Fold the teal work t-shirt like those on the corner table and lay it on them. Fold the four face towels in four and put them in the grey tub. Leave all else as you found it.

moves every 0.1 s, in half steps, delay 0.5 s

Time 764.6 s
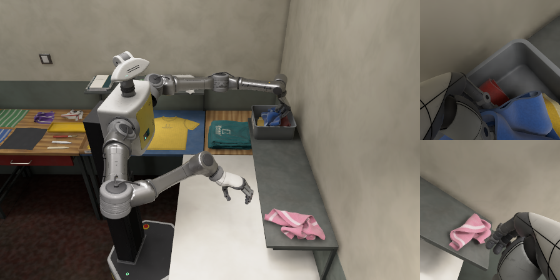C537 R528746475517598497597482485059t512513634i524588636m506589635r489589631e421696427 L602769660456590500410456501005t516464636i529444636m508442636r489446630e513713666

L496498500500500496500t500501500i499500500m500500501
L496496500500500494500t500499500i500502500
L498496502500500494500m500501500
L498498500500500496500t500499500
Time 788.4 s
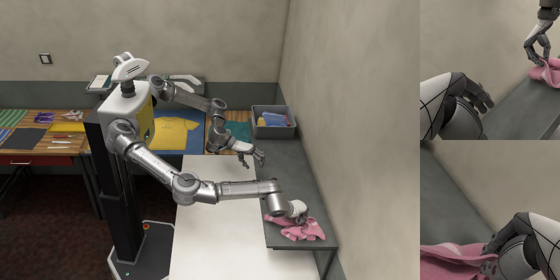C537 R590774469516598509586481548000t518545633i527557635m507560636r489553632e474716459 L553763542547586481420550533061t512488634i525410635m507410635r489410631e507747648

R494488502502502500500t503528486
Rt503528486
Rt503528486i491485493m500489495
Rt503528486
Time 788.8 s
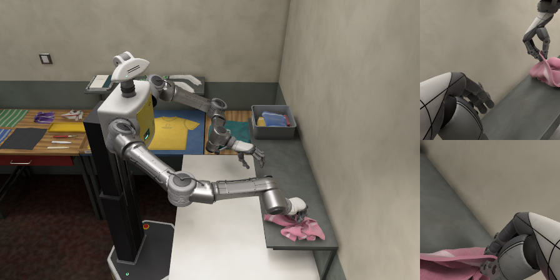C537 R589769469518598509587480544000t518546633i523558635m506558635r489552632e471712454 L553763542546586481420550533061t512488634i525410635m507410635r489410631e507747648

Rt503528486
Rt503528486i494482492
R496498502t503528486
Rt503528486
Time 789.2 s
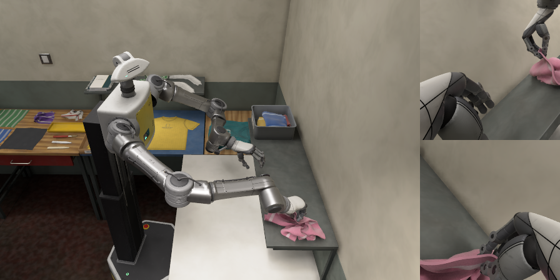C537 R588767468518598510588479542000t518546633i531555635m506559636r489552632e469711452 L553763542547586481420550533061t512488634i525410635m507410635r489410631e507747648

Rt503528486
Rt503528486
Rt503528486
Rt503528486
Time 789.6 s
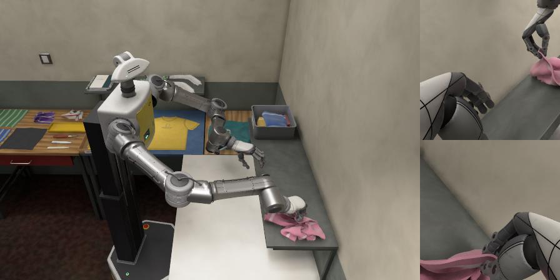C537 R588767468518598510588479542000t518546633i527557636m506559636r489552632e469711452 L553763542547586481420550533061t512488634i525410635m507410635r489410631e507747648

Rt503528486
Rt503528486
R494492498498502500500t503528486 L498498498
R491488493498506500500t503528486 L499500488500502500500
R489484487500508498500t503528486 L501502482
R485484485500508498500t503528486 L501504480500502498500
R485484485500510500500t503528486 L500502478
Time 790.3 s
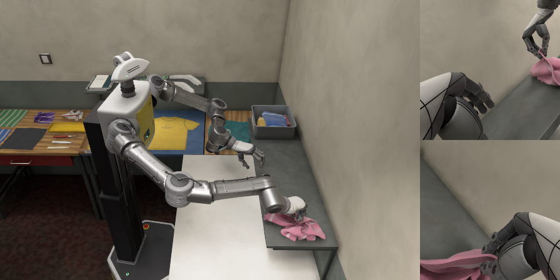C537 R588767468518598510588479542000t518546633i528557636m506558636r489552632e469711453 L553763542547586481420550533061t512488634i525410635m507410635r489410631e507747648

R487482485500510500500t503528486 L501502480498502500500
R489482487500510500500t503528486 L501502480e505494482
R489482487500508500500t503528486 L503504482500502500500e505494482
R487484487500508500500t503528486 L501502482
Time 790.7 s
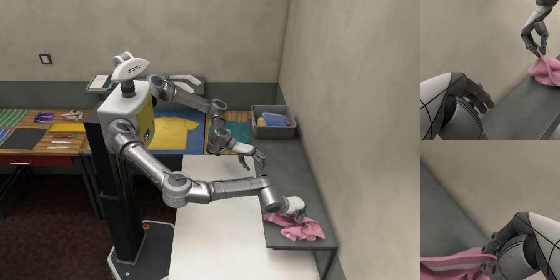C537 R586765465519598509590479538000t518546633i528557636m506558636r489552632e468709451 L554764539546587481420550534061t512488634i525410635m507410635r489410631e507747645

R487484485500510500500t503528486 L501502480500502500500
R487486485500510500500t503528486 L501502480500504500500
R487488483498510500500t503528486r500499500e498490496 L501502482
R487492483498508500500t503528486e500492498 L501502486498502500500
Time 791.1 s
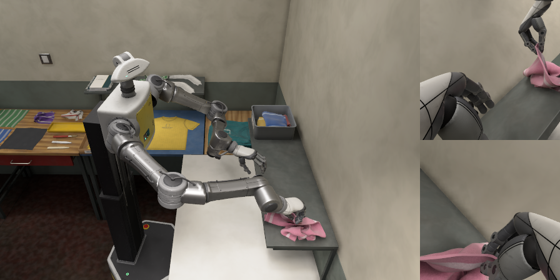C537 R584762461520598507592479532000t518546633i528557636m506559636r489552632e464706447 L554765533546586480421550534061t512488634i525410635m507410635r489410631e507747641

R489492485500508500500t503528486e496496498 L501502484
R489492483500510500500t503528486e498498498 L501504484500502498500
R489492483500510500500t503528486e496496498 L501504484500504498500
R487494485500510500500t503528486 L501506484
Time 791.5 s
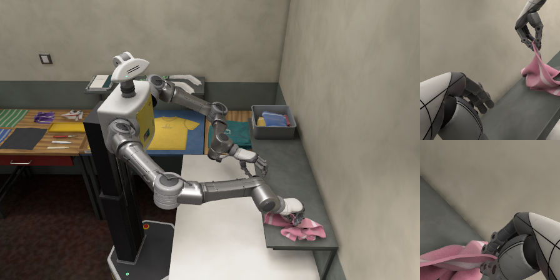C537 R582759457520598506595479525000t518546633i528557636m506559636r489552632e461704445 L555766528546587480421550536061t512488634i525410635m507410635r489410631e508747637

R487492483500510500500t503528486 L499502484
R487492481500508500500t503528486 L499502486500502500500
R489492483500508500500t503528486 L501504486
R489492485498510500500t503528486 L501504484500504500500
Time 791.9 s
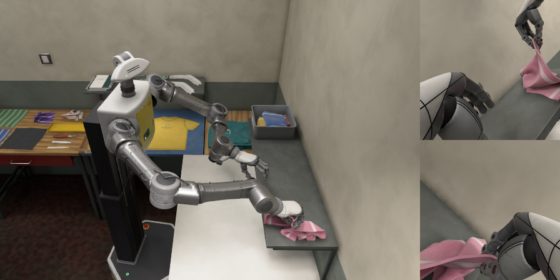C537 R580758453520598504596479519000t518546633i528557636m506559636r489551632e458701443 L556767524546586479422551537061t512488634i525410635m507410635r489410631e507747634

R489492485498510500500t503528486 L501502484
R489494489500508500500t503528486 L501500488
R494496496t503528486 L500500496
Rt503528486
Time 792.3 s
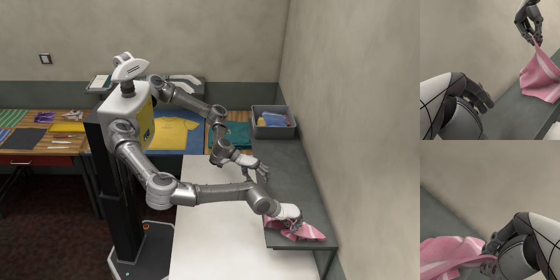C537 R578757448521598503597479512000t518546633i528557636m506559636r489551632e456700441 L556768520545586478423550539061t512488634i525410635m507410635r489410631e507747631

Rt503528486
Rt503528486
Rt503528486
Rt503528486
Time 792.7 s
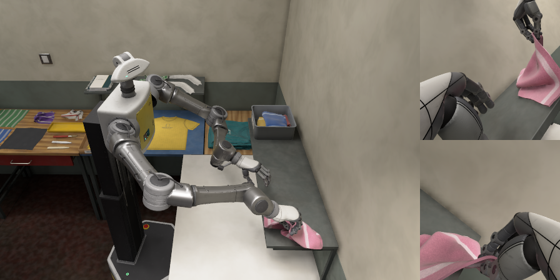C537 R577757444520598502598479506000t518546633i528557636m506559636r489551632e453700440 L557769517545587477423550540061t512488634i525410635m507410635r489410631e507747627

Rt503528486 L496496502
Rt503528486
Rt503528486
Rt503528486
Rt503528486
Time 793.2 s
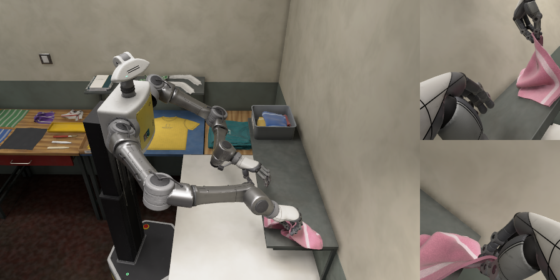C537 R577756444520598502598479506000t518546633i528557636m506559636r489551632e453700440 L557769517545586477423550540061t512488634i525410635m507410635r489410631e507747627

Rt503528486 L496500500
Rt503528486 L499508482498498498500e498498476
Rt503528486 L503516462498496496500
R496498502t503528486 L507518453498496496500
Rt503528486 L505520452498496496500
Rt503528486 L505522454498496494500
Rt503528486 L503520456498496494500
Rt503528486 L505520456498496494500e480500439
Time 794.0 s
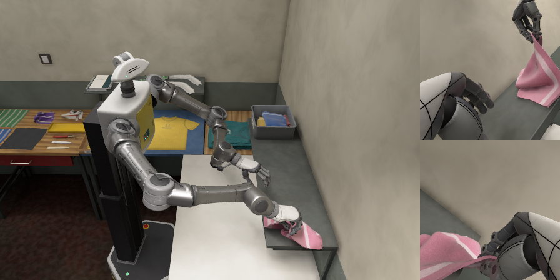C537 R577756445520598502598479506000t518546633i528557636m506559636r489551632e453700440 L557770515545586477423551539061t512488634i525410635m507410635r489410631e507747625

Rt503528486 L505520456498496494500e479496437
Rt503528486 L503518462498496496500
Rt503528486 L500516472498496498500
Rt503528486 L498516476e487490461
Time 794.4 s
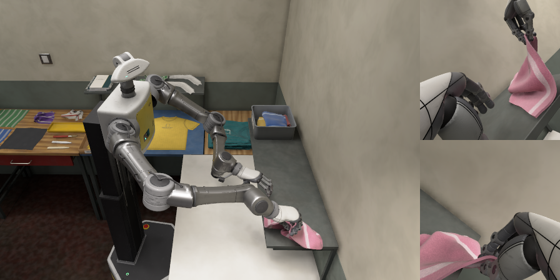C537 R577757444520598502598479506000t518546633i528557636m506559636r489551632e453700440 L559775504549584477424554536061t512488634i525410635m507410635r489410631e503749613

Rt503528486 L496516476498498498500e491480461
Rt503528486 L498516476e491476459
Rt503528486 L498516476500498500500e487476455
Rt503528486 L498514476500498500500e485478453
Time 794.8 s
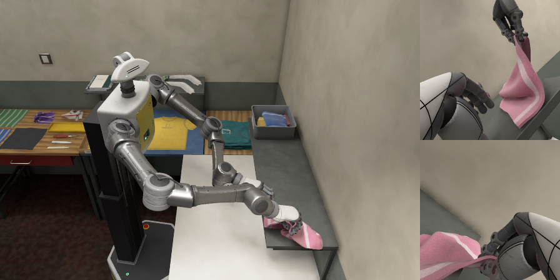C537 R577757444520598502598479506000t518546633i528557636m506559636r489551632e453700440 L560780494552583478424556533061t512488634i525410635m507410635r489410631e499749602

Rt503528486 L496514478500498498500e481482455
Rt503528486 L497510488e486488467
Rt503528486 L498508498e491492481
Rt503528486 L498508504e493496486
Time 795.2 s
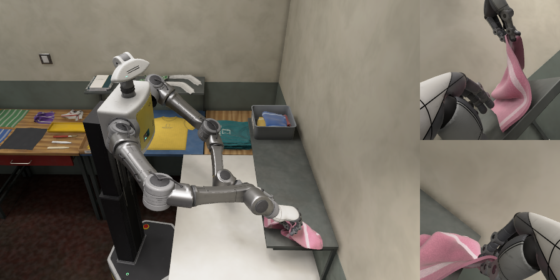C537 R577756444520598502598479506000t518546633i528557636m506559636r489551632e453700440 L560784488553582478424557531061t512488634i525410635m507410635r489410631e497746594

Rt503528486 L496508504498500498500e493496486
Rt503528486 L496508504e493496486
Rt503528486 L496508502e491498487
Rt503528486 L498508502e491498487
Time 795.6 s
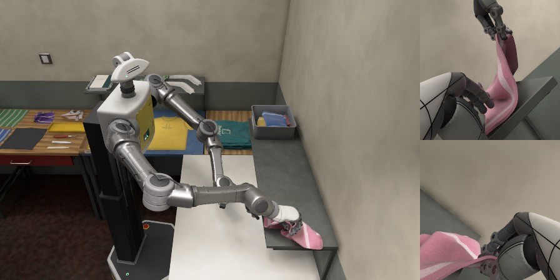C537 R577757444520598502598479506000t518546633i528557636m506559636r489551632e453700440 L560788483554582479424558530061t512488634i525410635m507410635r489410631e494742587

Rt503528486 L496508502500500498500e491500487
Rt503528486
Rt503528486
Rt503528486
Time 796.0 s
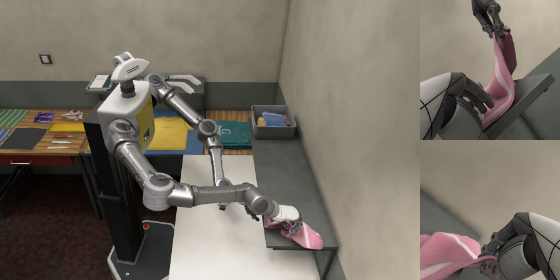C537 R577756445520598502598479506000t518546633i528557636m506559636r489551632e453700440 L560790483555581478425559530061t512488634i525410635m507410635r489410631e494741586

Rt503528486 Lm500501500
Rt503528486 Li501501501
R495498508t503528486 L495500510500498500500m500502500
R493500515500502498500t503528486 L491500515500496498500i500502500
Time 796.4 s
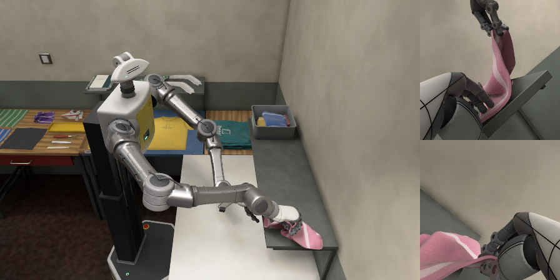C537 R577757444520598502598479506000t518546633i528557636m506559636r489551632e453700440 L560792483556580478425560529062t512488634i525410635m507409635r489410631e494741585

R493500519t503528486 L491500519498496496500
R493500519500502500500t503528486 L491500519498496496500
R493500519500502500500t503528486 L491502519500496496500i500502500m499502500
R493500519t503528486 L491502517500496496500
R493500517500502500500t503528486 L491500517500496496500
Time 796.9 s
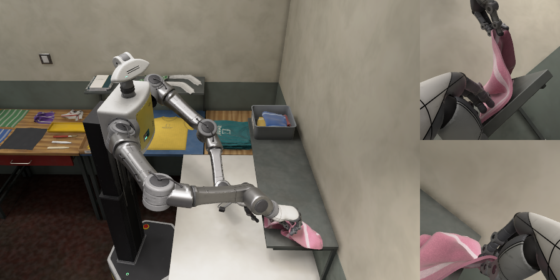C537 R576757445521598502598479506000t518546633i528557636m506559636r489551632e453700440 L560792483556580479425560529063t512488634i526409636m507409635r489410631e494741585

R493500517t503528486 L491500517500496496500
R495500516500502498500t503528486 L491502519498494496500
R493500519500502498500t503528486 L489502519m500502499
R493500519500502500500t503528486 L491502517500496498500
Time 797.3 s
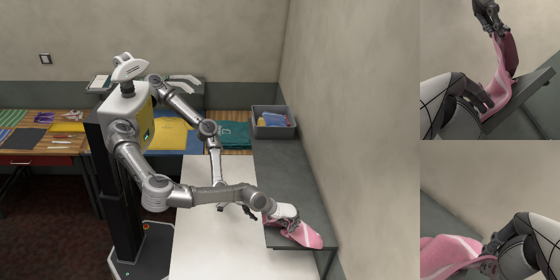C537 R576757448521598501598479504000t518546633i528557636m506559636r489551632e452700439 L559792486559578479427563526062t512488634i525410635m506410635r489410631e495742587

R493500519500502500500t503528486 L491502517500494496500
R495502518500502500500t503528486 L491502517500494496500m501503500
R495502516500502500500t503528486 L491500517500496496500i499503500
R493500517500502498500t503528486 L491502519500496496500
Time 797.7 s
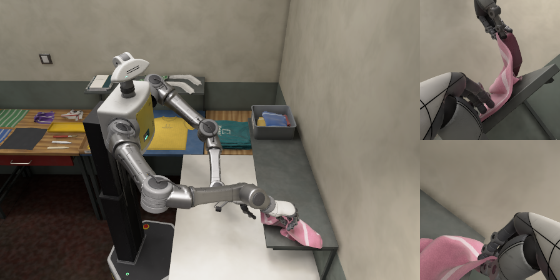C537 R575758451522598501598478503000t518546633i528557636m506559636r489551632e452701439 L557793489562576480428565523062t512488634i525410635m506410636r489410631e495744589

R493500519500502498500t503528486e504502504 L491502519498496496500e498502500
R493500519500502500500t503528486 L491502519498494496500
R495498516500502500500t503528486 L491502517
R495500510t503528486 Lm499502500
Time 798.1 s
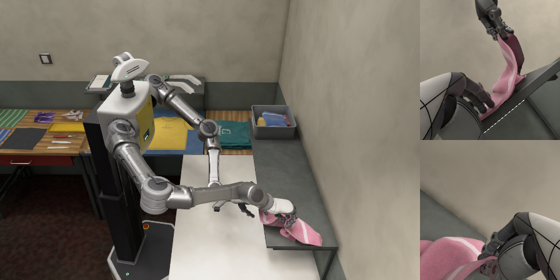C537 R574758454522598501598478502000t518546633i528557636m506559636r489551632e451703438 L556793492565574482429567520062t512488634i525410635m507410635r489410631e495745591

R496498506t503528486 L498500506500498500500
Rt503528486
Rt503528486
Rt503528486
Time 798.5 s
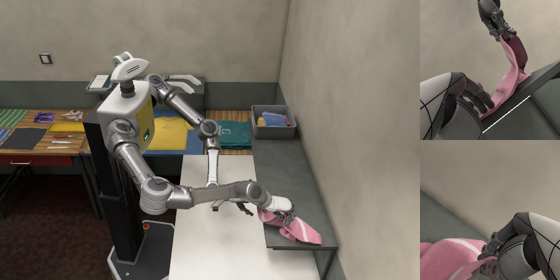C537 R574759458522597500597478500000t518546633i528557636m506559636r489551632e451703438 L554793495568572483430570517062t512488634i525410635m507410635r489410631e496746592

Rt503528486 Li500503500
R500498504t503528486
R500500504t503528486
Rt503528486
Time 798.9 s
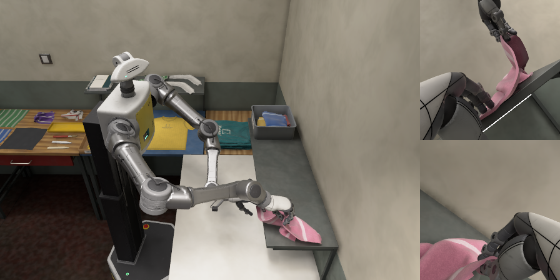C537 R573759458523597500597477500000t518546633i528557636m506559636r489551632e451703438 L554793496568571484431570516062t512488634i524410635m506410635r489410631e496746593

Rt503528486
Rt503528486
Rt503528486
Rt503528486 Lt501497500i500504500m500504500r500504500
Rt503528486 L500498504t501495500i500505500m500505500r500505500
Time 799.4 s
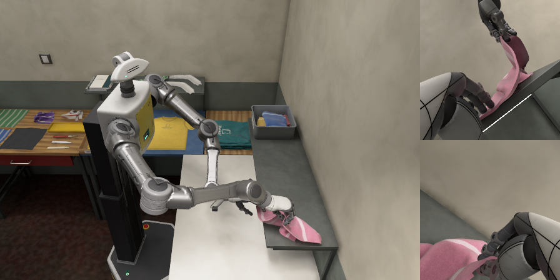C537 R574759458522597500597478500000t518546633i528557636m506559636r489551632e451703438 L554793496568571484431570516062t512488634i525410635m506410635r489410631e496746593

Rt503528486 L502496502r500505500
Rt503528486 L502494502t501496500i500505500m500505500r500505500
Rt503528486 Lt501496500i500505500m500505500r500505500
Rt503528486 L502494502t501496500i500505500m500505500r500505500
Rt503528486 L502494502t501496500i500505500m500506500r500505500
Rt503528486 L500494502t501496500i500505500m500506500r500505500
Rt503528486 L500494502t501496500i500506500m500506500r500505500
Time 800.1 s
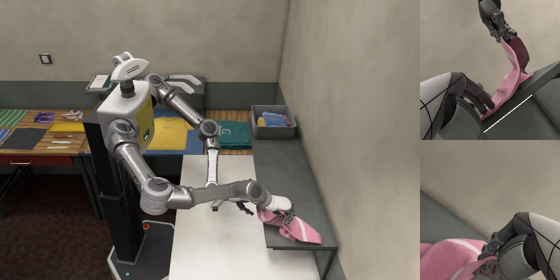C537 R574759458523597500597477500000t518546633i528557636m506559636r489551632e451703438 L554793496568571484431570516055t513484634i525413636m507413635r489415631e496746592

Rt503528486 L500494502t501496500i500506500m500506499r500505500
Rt503528486 L500494504t501496500i500506499m500506499r500505500
Rt503528486 L500494504t501496500i500507499m500506499r500505500
Rt503528486 L502494502t501496500i500506500m500506500r500505500
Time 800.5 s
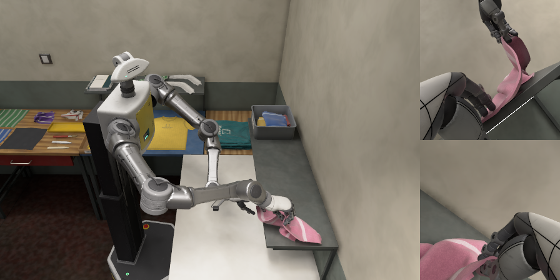C537 R574759458522597500597478500000t518546633i528557636m506559636r489551632e451703438 L555792496568571484430570516046t514479634i525417636m507417636r489422631e496745592

Rt503528486 L502494502t501496500m500505500r500505500
Rt503528486 L500494502t501496500i500505500m500505500r500505500
Rt503528486 L500494502t501496500i500506500m500506500r500505500
Rt503528486 L500494502t501496500i500506499m500506499r500505500
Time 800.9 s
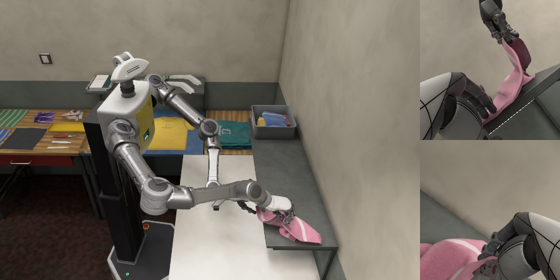C537 R574759458522597500597478500000t518546633i528557636m506559636r489551632e451703438 L555791495568572484430570516035t515474634i525422635m507422635r489428631e496745592

Rt503528486 L500494502t501496500i500507499m500507499r500505500
Rt503528486 L500494502t501496500i500506499m500506499r500506500
Rt503528486 L500494502t501496500i499505500m500506500r500506500
Rt503528486 L500494502t501496500i499505500m500506500r500506500
